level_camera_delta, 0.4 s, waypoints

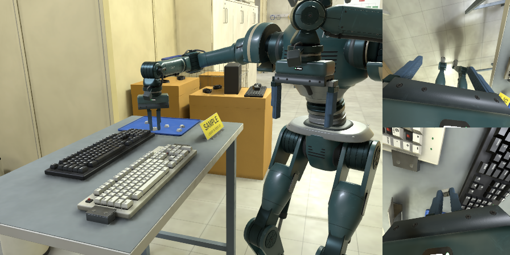R -145 346 1232, 0 100 0, -99 0 -13, 17. L 233 191 725, 0 100 0, -72 0 70, 110. Base. Camera 419, -1 28 96, 100 3 0

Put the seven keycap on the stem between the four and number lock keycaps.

R536508392500416500497 L500500500 B500500500
